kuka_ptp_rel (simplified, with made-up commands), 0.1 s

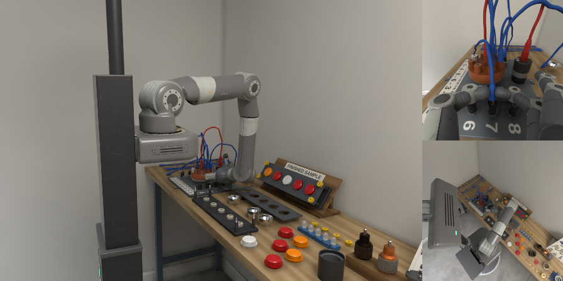R joints -18 78 8 98 79 76 -106, 441 456 63, -12 95 -29, 99 11 -5, 8, tips 0 -17 156, 30 95 176, 0 14 158, -30 106 172. Torso joints 976. Base. Camera -198 -1056 558, 37 91 -18, 93 -38 1

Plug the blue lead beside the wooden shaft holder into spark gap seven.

PTP_REL {A1 0.36, A2 0.08, A3 -0.14, A4 0.06, A5 -0.44, A6 0.23, A7 -0.15}
GRIP(0.0)
